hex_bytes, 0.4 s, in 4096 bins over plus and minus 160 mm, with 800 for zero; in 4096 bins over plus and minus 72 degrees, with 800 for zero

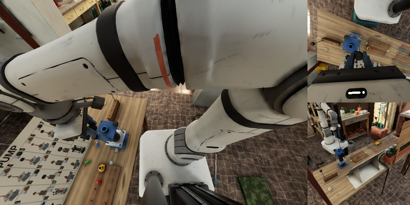R -216 354 112, 0 100 1, 27 0 -96, 25. Base. Camera 788, 0 85 52, 100 0 0

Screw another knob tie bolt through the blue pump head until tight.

7FE80296A800800800FF7800800800
